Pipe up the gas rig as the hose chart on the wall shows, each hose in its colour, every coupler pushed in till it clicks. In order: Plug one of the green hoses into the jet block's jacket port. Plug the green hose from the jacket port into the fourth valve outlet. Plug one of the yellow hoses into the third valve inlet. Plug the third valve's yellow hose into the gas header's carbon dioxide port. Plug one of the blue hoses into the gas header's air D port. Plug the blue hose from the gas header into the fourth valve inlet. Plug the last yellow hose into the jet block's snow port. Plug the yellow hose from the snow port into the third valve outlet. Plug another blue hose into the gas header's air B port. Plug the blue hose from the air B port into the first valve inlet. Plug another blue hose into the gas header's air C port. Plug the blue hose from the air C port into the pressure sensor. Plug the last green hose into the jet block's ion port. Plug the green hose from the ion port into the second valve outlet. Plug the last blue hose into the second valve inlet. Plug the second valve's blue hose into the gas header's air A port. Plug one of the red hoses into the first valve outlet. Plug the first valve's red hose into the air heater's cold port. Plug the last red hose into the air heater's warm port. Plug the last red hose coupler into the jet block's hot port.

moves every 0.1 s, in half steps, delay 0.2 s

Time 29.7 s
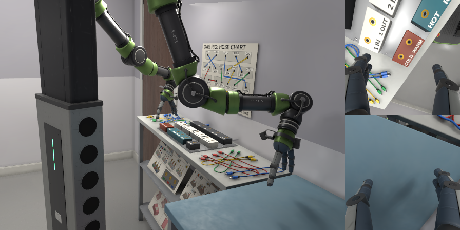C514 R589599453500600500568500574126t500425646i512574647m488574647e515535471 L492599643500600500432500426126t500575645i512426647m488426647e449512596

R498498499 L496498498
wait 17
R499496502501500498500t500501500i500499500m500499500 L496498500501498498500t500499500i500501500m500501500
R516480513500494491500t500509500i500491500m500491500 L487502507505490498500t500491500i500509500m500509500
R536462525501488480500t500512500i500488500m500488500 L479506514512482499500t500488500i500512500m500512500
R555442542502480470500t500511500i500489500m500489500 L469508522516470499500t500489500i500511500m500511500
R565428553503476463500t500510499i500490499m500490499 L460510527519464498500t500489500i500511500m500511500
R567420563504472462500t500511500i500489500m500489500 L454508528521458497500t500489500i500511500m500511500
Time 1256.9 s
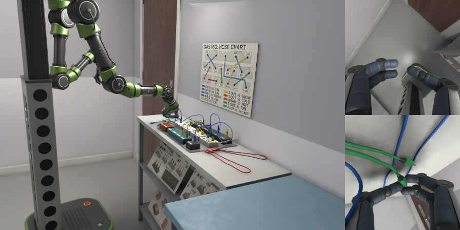C514 R496615691485578561408467520000t500492626i512513632m488503627e421549608 L371570740491594533587524457016t500517630i512484631m488484630e323556664

hold
hold
hold
hold
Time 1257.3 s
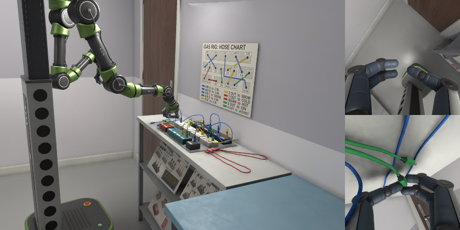C514 R496615692485577562408466519000t500492626i512513632m488503627e421549608 L372570740491594533587524457016t500517630i512484631m488484630e323556664

hold
R486490515500498500500
R472480533501494498500
R457466554504492497500
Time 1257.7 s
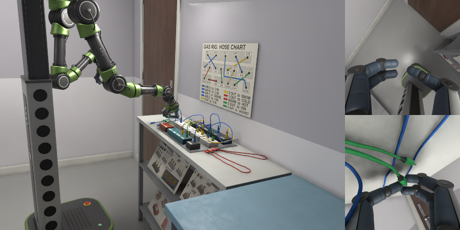C514 R495615692485577562408466519000t500492626i512513632m488503627e421549608 L372570740491594533587524457016t500517630i512484631m488484630e323556664

R447454565504490497500
R445438568505490498500
R446426567504490500500
R452416559506492501500
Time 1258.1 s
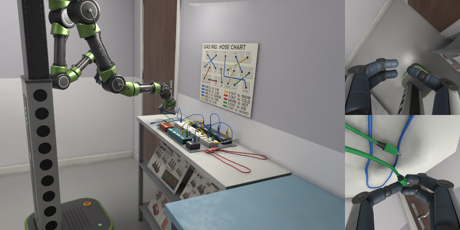C514 R489610700483577562407467515000t500492626i512513632m488503627e420550610 L372570740491594533587524457016t500517630i512484631m488484630e323556664

R457408550508494502500
R464400540510494503500
R470394532510496503500
R473390527510496503500
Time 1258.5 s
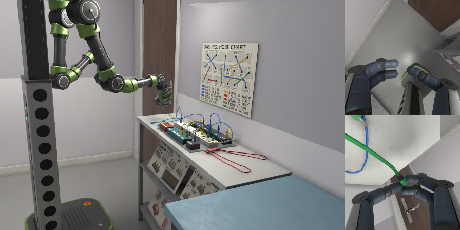C514 R481596710480574564406467510000t500492626i512513632m488503627e417549612 L372570740491594533587524457016t500517630i512484631m488484630e323556664

R477390522510498503500
R480388517510498503500
R483386511510498503500
R484386510510498503500
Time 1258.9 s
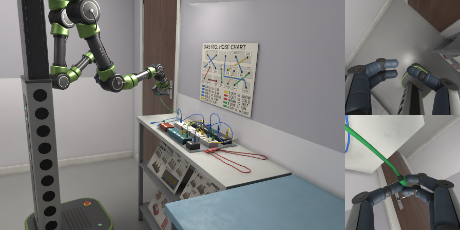C514 R477576715478570568406465506000t500492626i512513632m488503627e417549614 L372570740491594533587524457016t500517630i512484631m488484630e323556664

R486386506512500504500
R487386504512500504500
R487384503513500502500
R488384501511500501500
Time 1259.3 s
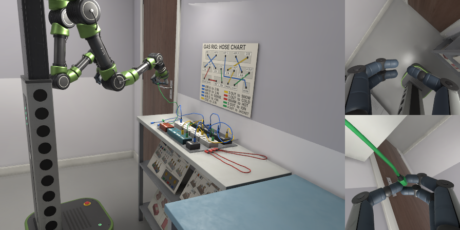C514 R475558717477566572407463504000t500492626i512513632m488503627e419547616 L372570740491594533587524457016t500517630i512484631m488484630e323556664

R488386501511500501500
R489384499511500501500
R489384499511500501500
R490384497509500500500
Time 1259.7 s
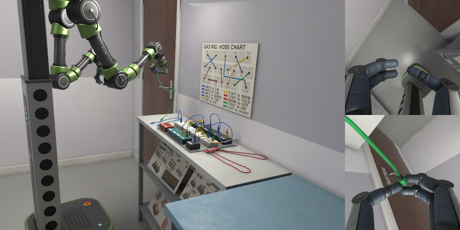C514 R473541717477561575407463502000t500492626i512513632m488503627e421546619 L372570740491594533587524457016t500517630i512484631m488484630e323556664

R488386496509500500500
R488386496509500500500
R488386496509500500500
R489384495509500500500
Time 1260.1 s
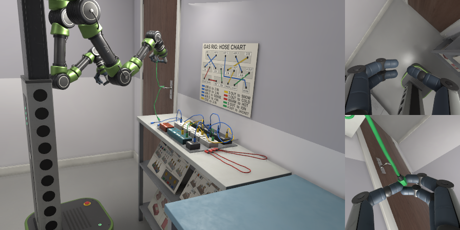C514 R471520717477557579407463500000t500492626i512513632m488503627e426541625 L372570740491594533587524457016t500517630i512484631m488484630e323556664

R489384495509500500500
R489384495509500500500
R489388495507500499500
R490402493507500499500
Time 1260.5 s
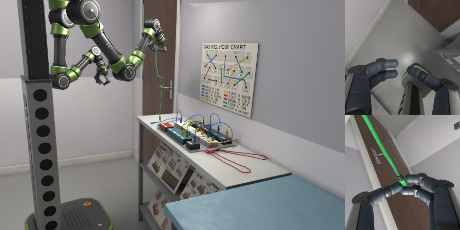C514 R470504717478553582407463499000t500492626i512513632m488503627e430536630 L372570740491594533587524457016t500517630i512484631m488484630e323556664

R492424494505500498500
R496452495
hold
hold
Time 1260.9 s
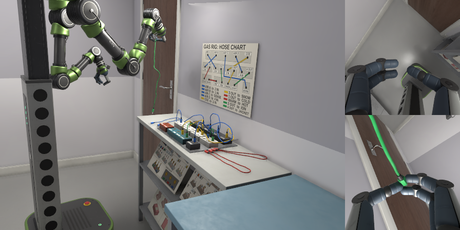C514 R469489717478551584407463498000t500492626i512513632m488503627e436529636 L372570740491594533587524457016t500517630i512484631m488484630e323556664

hold
hold
hold
hold
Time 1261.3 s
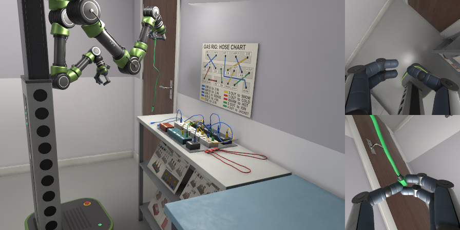C514 R469487717478550584407464498000t500492626i512513632m488503627e437527637 L372570740491594533587524457016t500517630i512484631m488484630e323556664

hold
hold
hold
hold
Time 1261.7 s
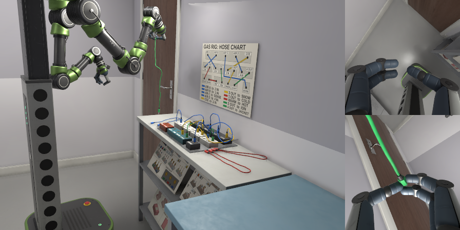C514 R469487717478550584407464498000t500492626i512513632m488503627e437527637 L372570740491594533587524457016t500517630i512484631m488484630e323556664

hold
hold
hold
hold
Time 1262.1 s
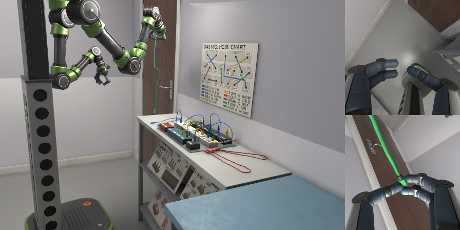C514 R469487717478550584407464498000t500492626i512513632m488503627e437527637 L372570740491594533587524457016t500517630i512484631m488484630e323556664

hold
hold
hold
hold
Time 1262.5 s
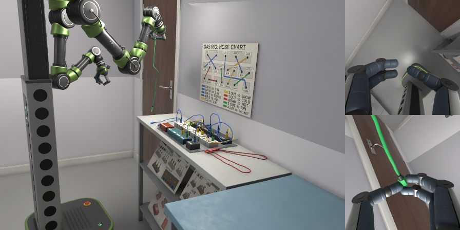C514 R469487717478550584407464498000t500492626i512513632m488503627e437527637 L372570740491594533587524457016t500517630i512484631m488484630e323556664

hold
hold
hold
hold
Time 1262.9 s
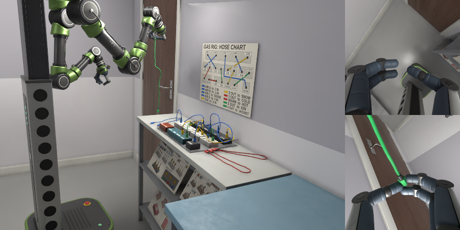C514 R469487717478550584407464498000t500492626i512513632m488503627e437527637 L372570740491594533587524457016t500517630i512484631m488484630e323556664

hold
hold
Rt500506497i500488493
hold
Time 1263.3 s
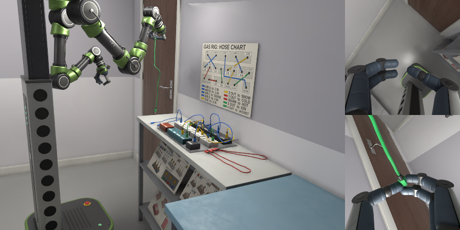C514 R469487717478550584407464498000t500492626i512513632m488503627e437527637 L372570740491594533587524457016t500517630i512484631m488484630e323556664

hold
hold
hold
hold
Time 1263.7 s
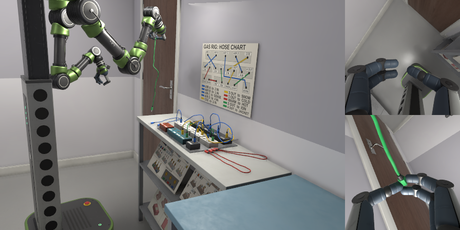C514 R469487717478550584407464498000t500492626i512513632m488503627e437527637 L372570740491594533587524457016t500517630i512484631m488484630e323556664

hold
hold
hold
hold
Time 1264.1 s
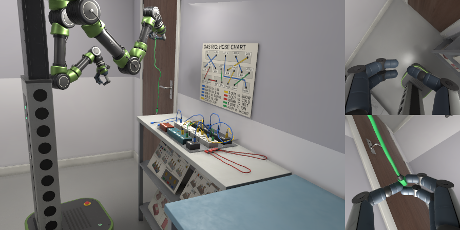C514 R469487717478550584407464498000t500492626i512513632m488503627e437527637 L372570740491594533587524457016t500517630i512484631m488484630e323556664

hold
hold
hold
hold
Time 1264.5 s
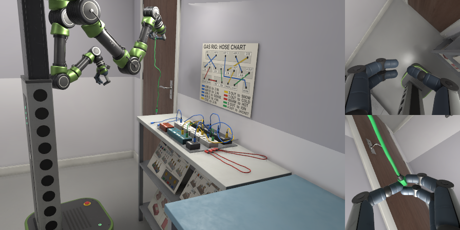C514 R469487717478550584407464498000t500492626i512513632m488503627e437527637 L372570740491594533587524457016t500517630i512484631m488484630e323556664

hold
hold
R496520498502504505500
R497544496502508514500
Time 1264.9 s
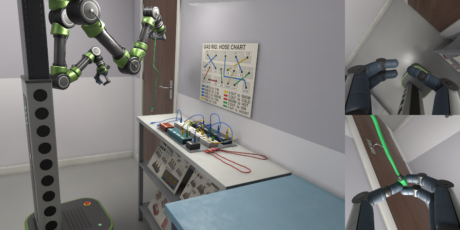C514 R469487717478550584407464498000t500492626i512513632m488503627e437527637 L372570740491594533587524457016t500517630i512484631m488484630e323556664

R499572493504516527500
R504586484508524538500
R506588474509530547500
R509582464511536553500
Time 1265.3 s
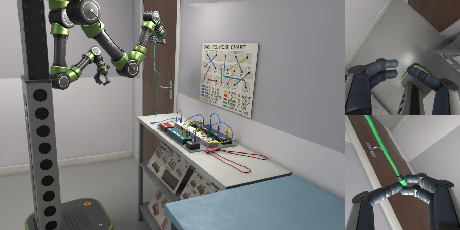C514 R469496716479546586412453504000t500492626i512513632m488503627e433533632 L372570740491594533587524457016t500517630i512484631m488484630e323556664

R512572459512538556500
R512564454512538556500
R513558453512538556500
R513554453510540555500
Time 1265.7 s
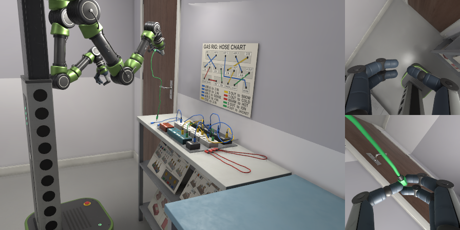C514 R471508711484536592429431515000t500492626i512513632m488503627e429540624 L372570740491594533587524457016t500517630i512484631m488484630e323556664

R514552451511540553500
R512550450511540553500
R514548446513542554500
R513548444513542554500
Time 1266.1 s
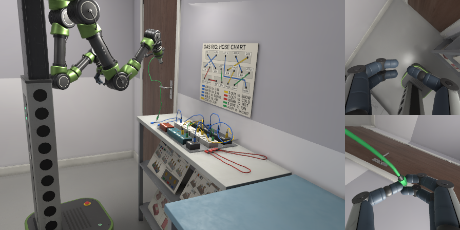C514 R473517704496526596458412522000t500492626i512513632m488503627e424547614 L372570740491594533587524457016t500517630i512484631m488484630e323556664

R515548440514542552500
R516548438514542552500
R517546437514542552500
R518544435514542552500
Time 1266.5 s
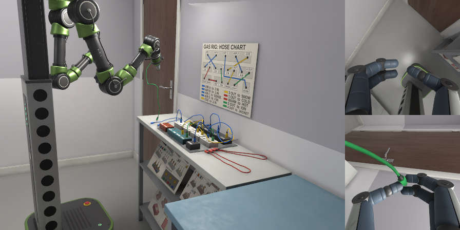C514 R476525695513520597492403521000t500492626i512513632m488503627e417552605 L372570740491594533587524457016t500517630i512484631m488484630e323556664

R518544433515542550500
R518544433515544550500
R518546430517544551500
R518544429517544551500
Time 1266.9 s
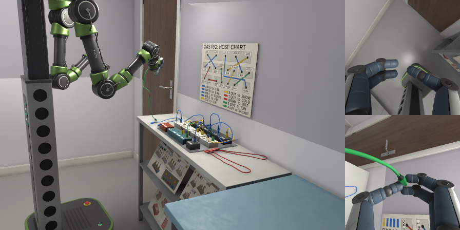C514 R480533683532519593529405509000t500492626i512513632m488503627e408555595 L372570740491594533587524457016t500517630i512484631m488484630e323556664

R519544427517542551500
R520544425517542551500
R521546423517542551500
R520546421518542552500
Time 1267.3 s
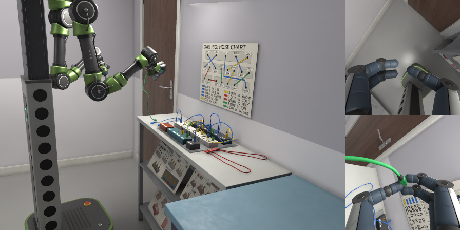C514 R484541671549522585555417490000t500492626i512513632m488503627e400557589 L372570740491594533587524457016t500517630i512484631m488484630e323556664

R521546419518542552500
R522548417519542550500
R521550414519542550500
R520554412519540550500
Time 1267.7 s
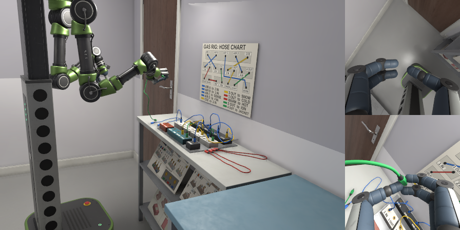C514 R488548660559529576570435470000t500492626i512513632m488503627e395557586 L372570740491594533587524457016t500517630i512484631m488484630e323556664

R521554410520540548500
R520556407521538547500
R520556407520534544500
R518558408518532540500
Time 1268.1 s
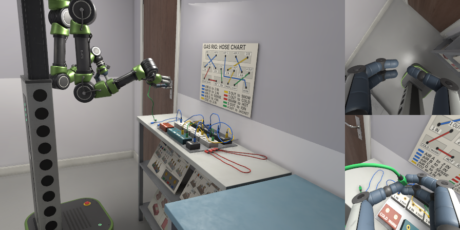C514 R492557645565539565576461447000t500492626i512513632m488503627e390557584 L372570740491594533587524457016t500517630i512484631m488484630e323556664

R516558407518528536500
R514560406515526532500
R513562408515524528500
R513564408513522527500
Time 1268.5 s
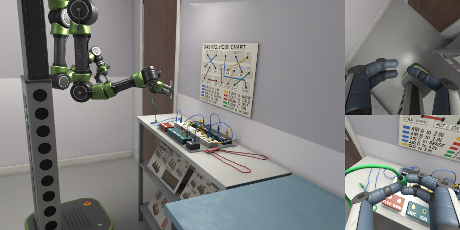C514 R495567630566548558571485432000t500492626i512513632m488503627e387557584 L372570740491594533587524457016t500517630i512484631m488484630e323556664

R511566412512518524500
R511568412511518523500
R512574419511518522500
R512580423511518522500
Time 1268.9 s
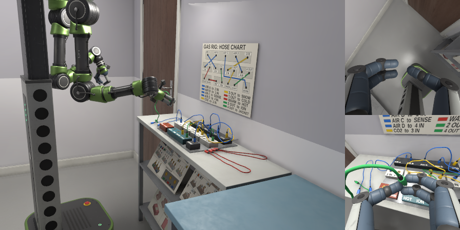C514 R498579613565554554563503422000t500492626i512513632m488503627e388557585 L372570740491594533587524457016t500517630i512484631m488484630e323556664

R513588435513518522500
R513592448513518522500
R512582468511514519500
R509568482508512515500
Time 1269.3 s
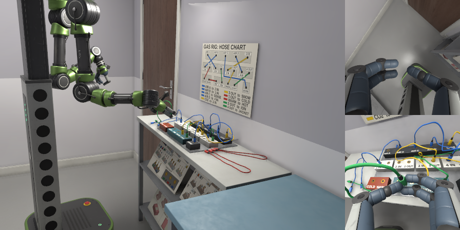C514 R500591603563557552555514418000t500492626i512513632m488503627e391557584 L372570740491594533587524457016t500517630i512484631m488484630e323556664

R505542491
R499520497502504505500
hold
R497500501
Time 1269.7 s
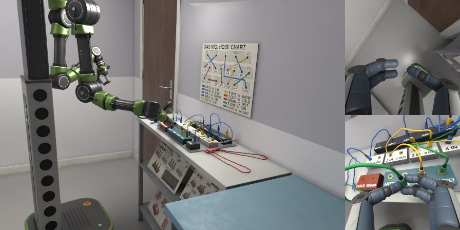C514 R502602600561560551548523416000t500492626i512513632m488503627e395557583 L372570740491594533587524457016t500517630i512484631m488484630e323556664

hold
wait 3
R500498500
R507502508500506500500
R517506515500512500500
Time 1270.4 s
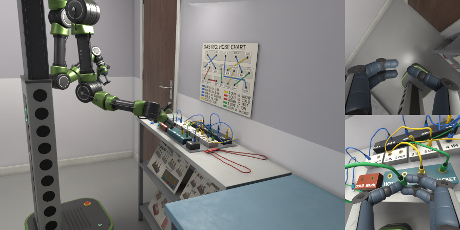C514 R501602600561560551548523415000t500492626i512513632m488503627e395557583 L372570740491594533587524457016t500517630i512484631m488484630e323556664

R522510523498516499500
R526512524498520499500
R524514523496524498500
R522516523496526498500
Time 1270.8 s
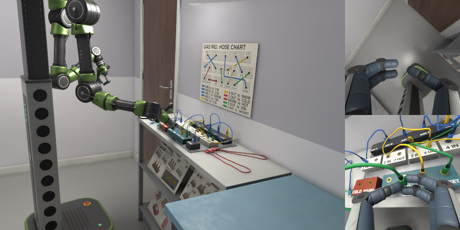C514 R505604603565561546542522412000t500492626i512513632m488503627e394557583 L372570740491594533587524457016t500517630i512484631m488484630e323556664

R517516520496526498500
R512516515496524498500
R506514510498518499500
R502512505
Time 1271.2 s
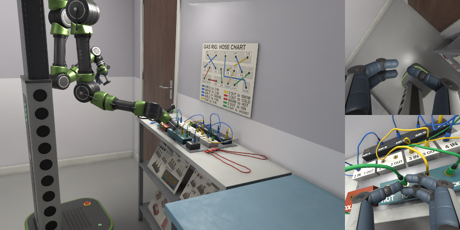C514 R509607606570561536530520407000t500492626i512513632m488503627e392557584 L372570740491594533587524457016t500517630i512484631m488484630e323556664

R502508501
R500508500
R498508499496500503500
R496508498495500506500
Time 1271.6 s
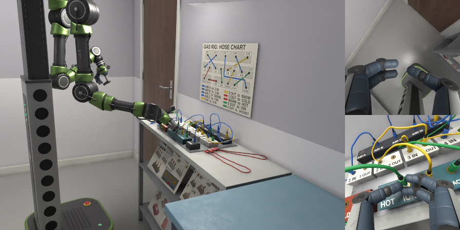C514 R509609607573561531524520405000t500492626i512513632m488503627e390557584 L372570740491594533587524457016t500517630i512484631m488484630e323556664

R495506497491500509500
R495504497490500511500
Rt500506498i500487492
hold
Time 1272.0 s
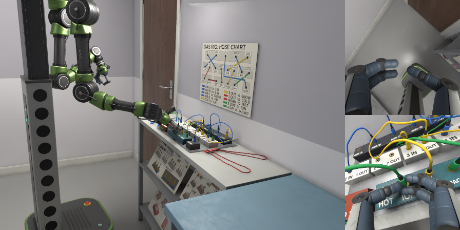C514 R509610606570565529524517404000t500492626i512513632m488503627e391557584 L372570740491594533587524457016t500517630i512484631m488484630e323556664

Rt500503500i500490494m500502501
hold
hold
Rt500505497
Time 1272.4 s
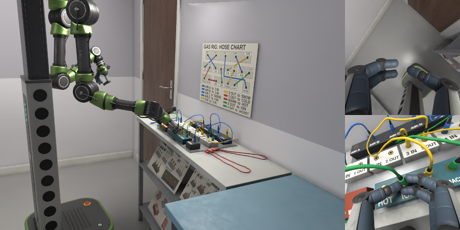C514 R509611606569567528523516404000t500491628i512513632m488503627e391557584 L372570740491594533587524457016t500517630i512484631m488484630e323556664

hold
R499500497499500502500
R499498497495500506500
R499498497486500513500m500501501
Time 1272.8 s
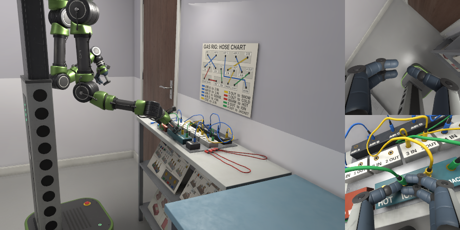C514 R509611606569567527523516404000t500491628i512513631m488504627e391557584 L372570740491594533587524457016t500517630i512484631m488484630e323556664

R498498499482500518500
R498498499480500521500t500506496
R496498498480500521500m500499500
R496496498480500521500
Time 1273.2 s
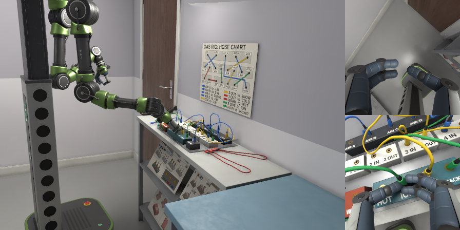C514 R509611606564574522522510403000t500491628i512513631m488504628e392557584 L372570740491594533587524457016t500517630i512484631m488484630e323556664

R499498497486500515500
R499500497491500509500t500506496
R497502496i500489494
R496502500t500507495m500499499
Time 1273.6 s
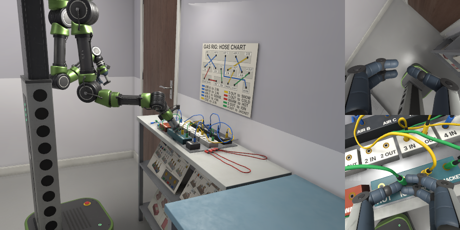C514 R509611605555582514522503402000t500492628i512513631m488504628e396557584 L372570740491594533587524457016t500517630i512484631m488484630e323556664

hold
R496500503
R499498502
R501498503
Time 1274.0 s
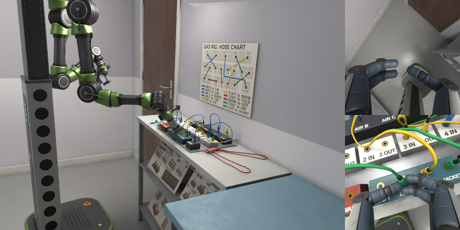C514 R508612605554583514522502402000t500492627i512513631m488503627e396557584 L372570740491594533587524457016t500517630i512484631m488484630e323556664

R500498500t500507495
hold
hold
hold
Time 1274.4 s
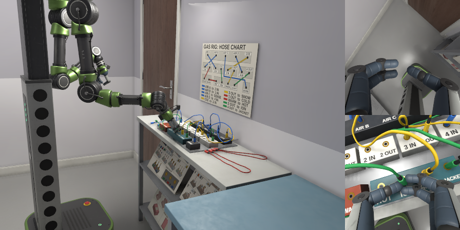C514 R508612606554583514522502402000t500492627i512513631m488503627e396557584 L372570740491594533587524457016t500517630i512484631m488484630e323556664

R497476501
R495452502499498497500
R488422510496494494500
R482406518494488490500
